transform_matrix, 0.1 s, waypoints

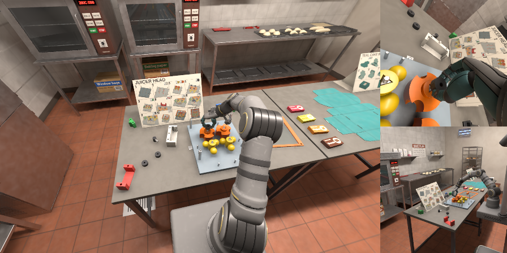R 548 -69 115, 0 0 -100, 50 87 0, 24, tips 13 21 104, 18 58 105, 4 57 105. Base. Head -12 47. Camera 18 142 713, 67 -14 -73, -20 -98 0
matrix: -0.865 0.502 0.001 0.548 0.502 0.865 0.001 -0.069 0.000 0.001 -1.000 0.115; gripper: 0.024; thumb: 0.013 0.021 0.104; index: 0.018 0.058 0.105; middle: 0.004 0.057 0.105
base: 0.000 0.000 0.000
head: -0.202 0.819

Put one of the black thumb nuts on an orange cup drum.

matrix: -0.862 0.507 0.001 0.547 0.507 0.862 0.001 -0.068 0.000 0.002 -1.000 0.109; gripper: 0.011; thumb: 0.014 0.031 0.102; index: 0.018 0.053 0.104; middle: 0.003 0.056 0.105
base: 0.000 -0.001 0.000
